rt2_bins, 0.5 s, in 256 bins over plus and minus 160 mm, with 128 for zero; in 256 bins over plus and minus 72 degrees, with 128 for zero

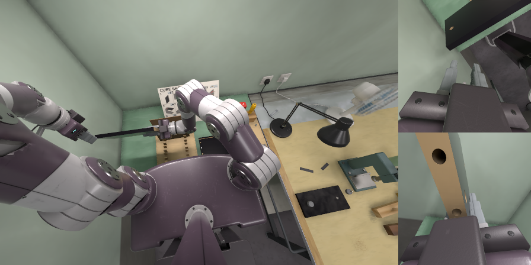R 353 200 1159, 3 100 -1, 93 -2 38, 20. L 279 352 1336, 1 0 -100, -68 -73 -1, 30. Base. Camera 0 -9 1832, 41 -8 -91, -18 -98 0

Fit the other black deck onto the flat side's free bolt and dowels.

0 133 78 146 102 85 90 255 124 136 134 128 128 132 174 128 128 128
